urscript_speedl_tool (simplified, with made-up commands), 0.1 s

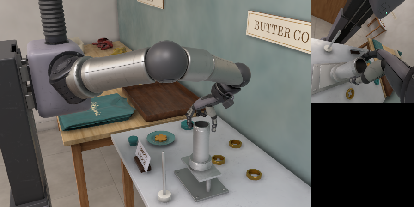R 131 474 887, 0 100 0, -90 0 44, 60, tips 13 3 105, 20 76 105, 6 76 105, -8 34 55. Base. Camera 1488, -1 40 91, 100 3 0

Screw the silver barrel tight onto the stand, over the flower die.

speedl(in_tool([0.000, 0.000, 0.000, 0.01, -0.03, -2.11]), a=5)
rq_move(65)
set_thumb([0.000, 0.000, 0.000])
set_index([0.000, 0.000, 0.000])
set_middle([0.000, 0.000, 0.000])
set_ring([0.000, 0.000, 0.000])
set_base([0.000, 0.000, 0.00])
